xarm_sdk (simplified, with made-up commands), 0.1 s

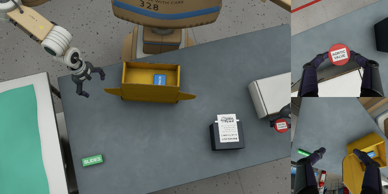R 370 -264 146, 16 24 -96, -81 59 1, 74, tips 0 -46 146, 0 45 147. L 470 502 83, 31 -1 -95, -1 -100 0, 48, tips 0 33 146, 0 -32 146. Base. Camera 681 -39 1280, -24 -2 -97, -6 100 0
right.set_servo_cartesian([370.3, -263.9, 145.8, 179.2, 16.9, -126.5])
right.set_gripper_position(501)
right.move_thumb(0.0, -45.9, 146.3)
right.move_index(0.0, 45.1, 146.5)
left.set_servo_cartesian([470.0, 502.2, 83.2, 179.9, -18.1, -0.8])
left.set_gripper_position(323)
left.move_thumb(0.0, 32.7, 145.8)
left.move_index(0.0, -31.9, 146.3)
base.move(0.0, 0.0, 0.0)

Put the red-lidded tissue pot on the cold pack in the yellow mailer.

right.set_servo_cartesian([370.4, -264.0, 145.7, 179.2, 16.9, -126.5])
right.set_gripper_position(504)
right.move_thumb(0.0, -45.6, 146.3)
right.move_index(0.0, 46.1, 146.8)
left.set_servo_cartesian([459.5, 482.9, 123.1, 180.1, -17.6, -2.8])
left.set_gripper_position(225)
left.move_thumb(0.0, 20.7, 143.1)
left.move_index(0.0, -14.9, 142.3)
base.move(0.2, 0.1, 0.0)
